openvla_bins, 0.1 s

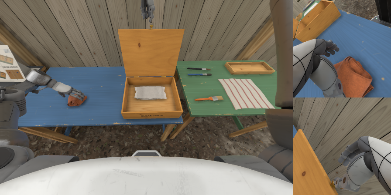R 6 -461 564, 0 50 87, -52 -74 42, 40, tips 14 23 134, 25 79 135, 6 78 135, -11 79 132. L -576 8 767, 0 57 82, -99 -8 6, 104, tips 7 28 125, 24 -129 123, 6 -130 124, -11 -130 120. Base. Head 0 55. Camera 685, 0 -57 -82

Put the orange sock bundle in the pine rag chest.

128 128 128 128 128 128 97 128 128 128 128 128 128 128 128 128 128 128 128 128 132 133 128 128 127 255 128 128 128 128 128 128 128 128 128 128 128 128 128 128 128 128 128
